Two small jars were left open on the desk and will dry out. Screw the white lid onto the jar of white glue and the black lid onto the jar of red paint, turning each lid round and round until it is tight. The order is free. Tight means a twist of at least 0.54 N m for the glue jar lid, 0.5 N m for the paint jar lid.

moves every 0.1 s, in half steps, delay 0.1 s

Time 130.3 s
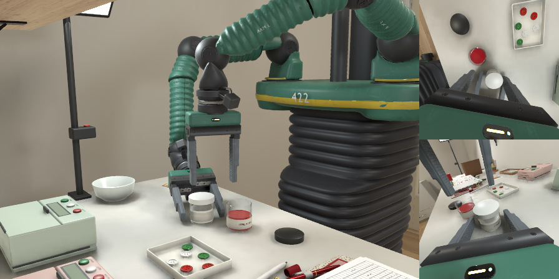C510 R495582469523534409403500475078e488489565 L502563466499600500406499467078e573461463

R496472519 L538502480500406500500
R493452534 L536502479500404500500
R493432546500502500500 L536502479501404498500e516482499
R502430540500510500500 L536502479501406498500e514486497
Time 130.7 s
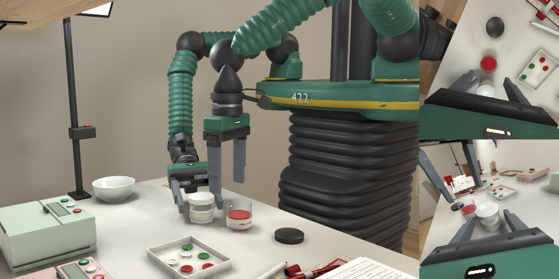C510 R494577473523534409403500475078e486483568 L509565462499600500451499413081e577455464

R517440521500518500500 L538502480500406500500
R532456503500524500503 L538502480500406500500
R540474491498528499500 L536502479502406501500
R542488485498530499503 L536504479502406501500
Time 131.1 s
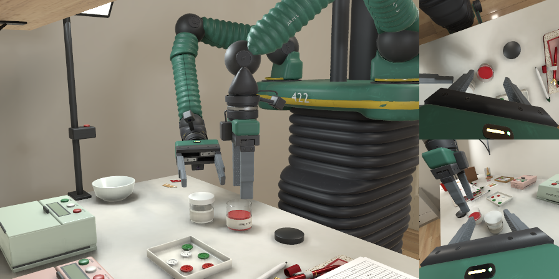C510 R496565478511535407401500488079e486471575 L517566457500600500520500402081e580450464

R543492484500530500500 L536504479500406500500
R542496485500532500500 L536502479501408498500e504488505
R541498487500532500500 L536502479501408498500e505490503
R541502487500532500503 L536502479500406500503e503488507
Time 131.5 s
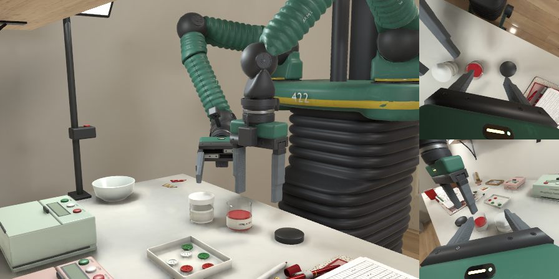C510 R505563474490534407401500511082e488472568 L524567452500600500579500438081e581445467

R541504487499532502500e517554451 L536502479500406500500
R545512492502528501500e491610506 L534502482500412500500e501498503
R537510492500524500500e475670571 L529502483500424500500e497492508
R521500490497522501500e495666567 L525500488500434500500
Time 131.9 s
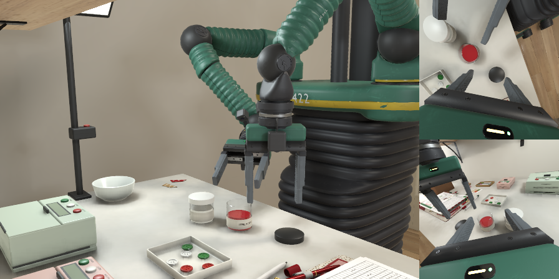C510 R514566472470535411405499532085e489486562 L532568447499600500600501503084e582443468

R515502493497522501500e518616523 L521500490500440500500
R521506495497518501500e530576489 L522500489500444500500
R519506496497512501500e522550489 L518500491500460500500
R511502498e513534502 L509498497500482500500
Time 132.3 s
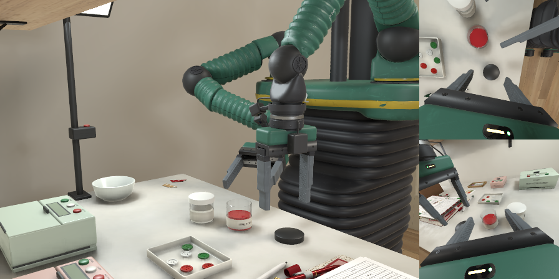C510 R519567470456535417412500547085e491512568 L537569444499600500588500548084e582441470

R503498499500502500500e505518506
hold
hold
R501498503 L502498501500500500500
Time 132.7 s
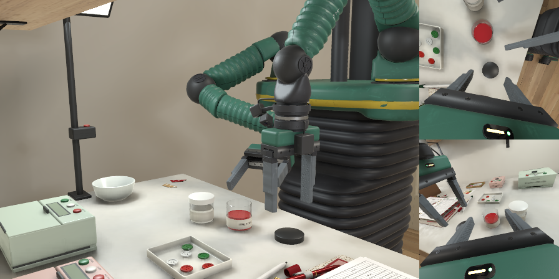C510 R520568469454535418413500549085e493517569 L538569444499600500583500555084e582441470

hold
hold
L499496502
R501496503
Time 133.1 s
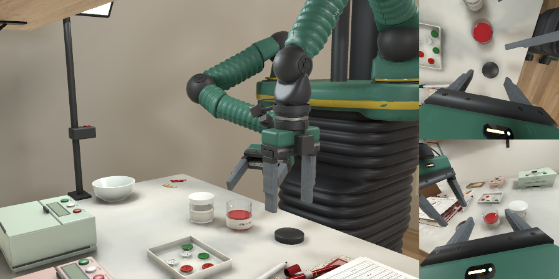C510 R520568469454535418413500549085e493517569 L538569444499600500583500555084e582441470

hold
L501498503
R501498503
hold
R498502499499500502497 L501500503500500500496
R492518487 L503520507
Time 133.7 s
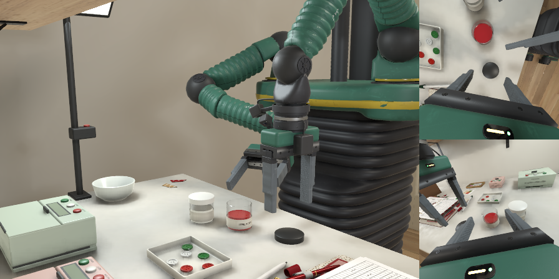C510 R520568470454535418413500549085e493517569 L538569444499600500583500555084e581441470

R484538474498502499500 L505542511498500499492
R475558459498504499500 L503560509
R473562452 L501564506
R477542462500500500493 L501548503
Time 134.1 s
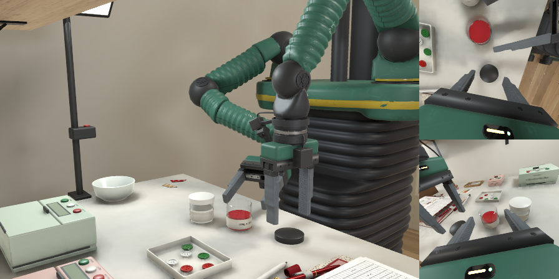C510 R516576464452534419414500551082e496520566 L538578445500600500583500555075e578446469

R488520479 L502524501
R497504493 L502506501
hold
R501496503
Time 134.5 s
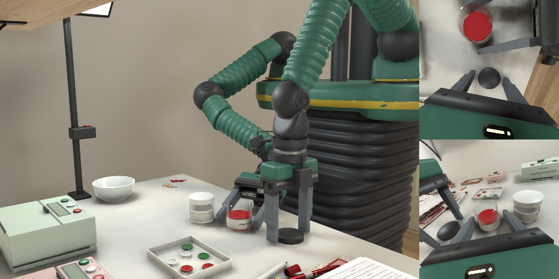C510 R513583458452533419414500551075e498523563 L538585445500600500583500555075e575451468

R499498502500500500460 L501496503500500500460
R499498502500500500460 L502498501500500500460
R501496503500500500460 L502498501500500500460
R501496503500500500490 L502496501500500500490
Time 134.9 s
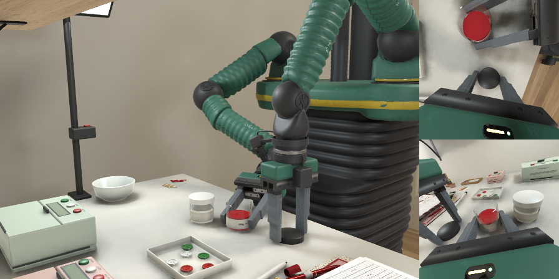C510 R513583458452534419414500551053e498522563 L538585445500600500583500555058e575451468

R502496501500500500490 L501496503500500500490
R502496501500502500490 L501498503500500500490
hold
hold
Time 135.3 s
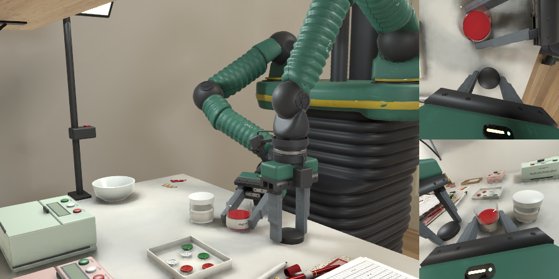C510 R513582458452534419414500551053e498522563 L538585445500600500583500555058e575451468

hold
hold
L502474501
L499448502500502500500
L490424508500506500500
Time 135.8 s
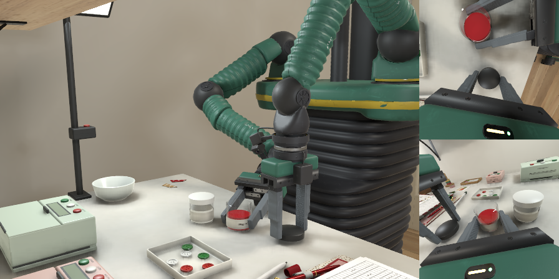C510 R513583458452534419414500551053e498523563 L538582445500600500583500555058e576450468

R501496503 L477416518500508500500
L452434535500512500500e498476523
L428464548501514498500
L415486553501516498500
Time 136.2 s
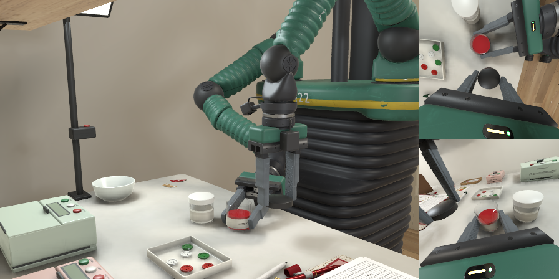C510 R513582458452534419414500551053e498523563 L531568450500600500587500549059e578441473

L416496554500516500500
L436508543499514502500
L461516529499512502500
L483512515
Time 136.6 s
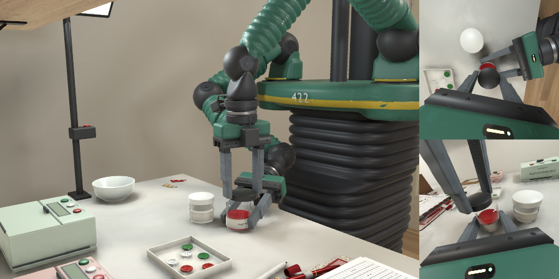C510 R512582458452534419414500551053e498523563 L515569460501600500592499539059e569445478

L495504504
L502500501
hold
hold
hold
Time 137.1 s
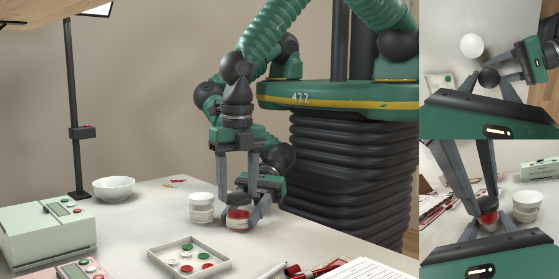C510 R513582458452534419414500551053e498523563 L514570461500600500593500537058e568447479

hold
L501500498
L502504497
L501506498
L500504500
L500504500
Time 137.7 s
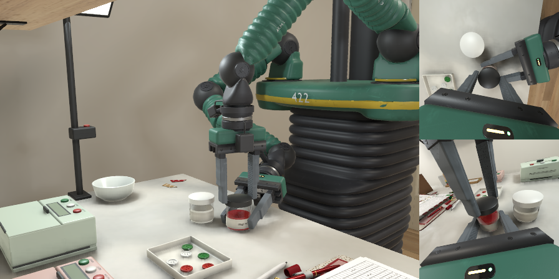C510 R513583458452534419414500551053e498523563 L514571460500600500593499537058e567448478

hold
hold
L503504499
L503502499
L504502501
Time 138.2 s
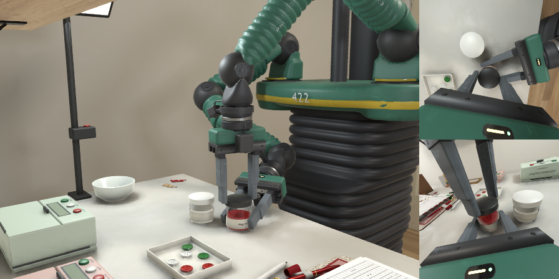C510 R513583458452534419414500551053e498523563 L514571460500600500593499537058e567448478

L503502502
L502502504
hold
L501504503
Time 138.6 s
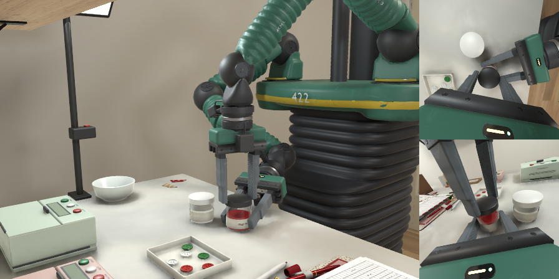C510 R513583458452534419414500551053e498523563 L514571460500600500593500537058e567448478

L502504501
hold
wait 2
L504504501
L504502501
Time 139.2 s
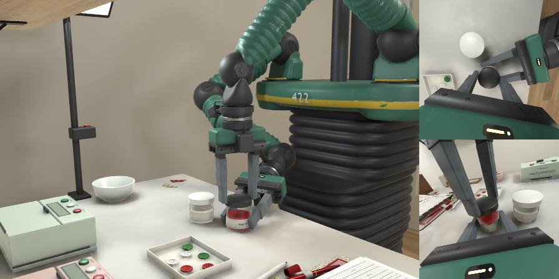C510 R513583458452534419414500551053e498523563 L514571460501600500593499537058e567448478

L506502502
L505502503
hold
L502502504
hold
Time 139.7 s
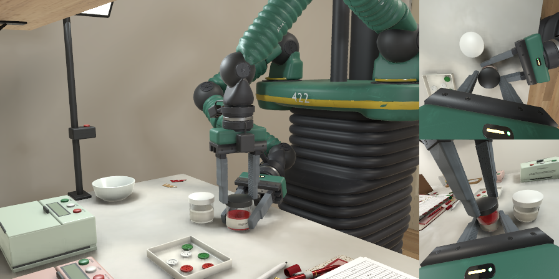C510 R513583458452534419414500551053e498523563 L514571460500600500593500537058e567448478

L503504502
hold
hold
hold
L502498501
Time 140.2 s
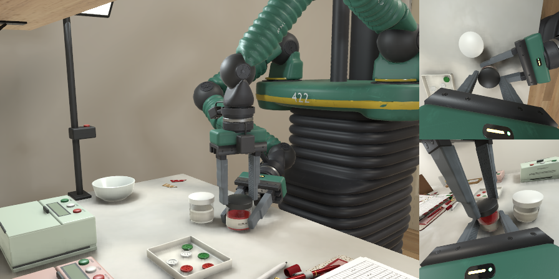C510 R513583458452534419414500551053e498523563 L514572461500600500593500537058e567448478

hold
hold
L502502501
L502506501500504500500
L502506501502528501500
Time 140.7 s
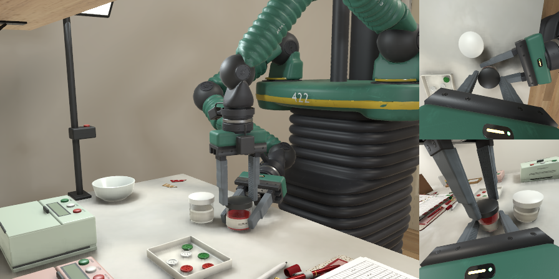C510 R513582458452534419414500551053e498523563 L514572461500600500593500537058e567448478

L504504501500556500500
L504504501500584500500e515514471
L504504501500602500500
L504504501500608500500
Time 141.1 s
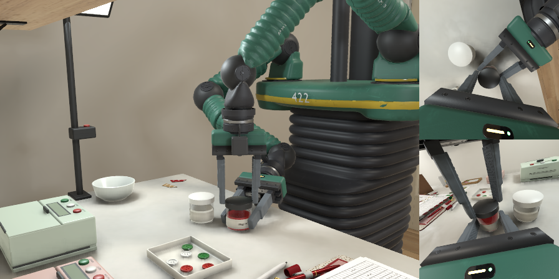C510 R513583458452534419414500551053e498523563 L514572461500600500600500491058e569449475

L504504501500610500500
L503504499500610500500
L504504498498610499500e516526467
L504504498498612499500
